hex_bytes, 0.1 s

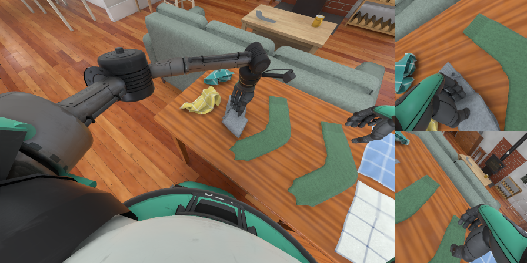R 480 380 194, 0 100 0, 26 0 97, 44, tips 15 17 125, 21 76 125, 4 76 126, -13 77 121, -27 79 109. L 163 449 330, -20 86 -47, -34 -51 -79, 24, tips 15 -27 124, 21 -66 126, 4 -65 125, -13 -66 122, -29 -68 110. Base. Head 15 55. Camera 1276, -3 88 47, 100 3 0

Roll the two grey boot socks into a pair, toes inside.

8008008008008008008AA80080080080080080080080080080080080080080080080A7F37F98787F77FDA018008008007FF8157F88008008007FC7C7809800800800800800800800800
